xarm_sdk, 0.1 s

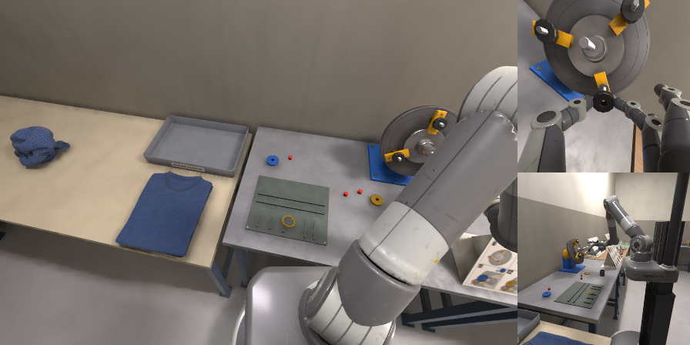R 466 -492 1066, 88 -18 -43, 15 -76 63, 33, tips 0 -30 176, 30 94 176, 0 27 178, -30 95 176. Base. Head 0 54. Camera 14 156 1694, 59 0 -81, 0 -100 0
arm.set_servo_cartesian([466.3, -492.2, 1065.8, 124.2, -40.1, 54.7])
arm.set_gripper_position(184)
arm.move_thumb(0.0, -29.7, 175.5)
arm.move_index(30.3, 94.0, 176.0)
arm.move_middle(0.0, 26.7, 177.8)
arm.move_ring(-30.3, 94.9, 176.3)
base.move(0.0, 0.0, 0.0)
head.move(-0.1, 53.9)

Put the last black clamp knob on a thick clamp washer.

arm.set_servo_cartesian([475.4, -494.4, 1062.7, 123.8, -40.1, 54.7])
arm.set_gripper_position(104)
arm.move_thumb(0.0, -18.6, 172.6)
arm.move_index(30.3, 94.1, 175.9)
arm.move_middle(0.0, 9.3, 172.5)
arm.move_ring(-30.3, 95.0, 175.5)
base.move(0.2, 0.0, 0.0)
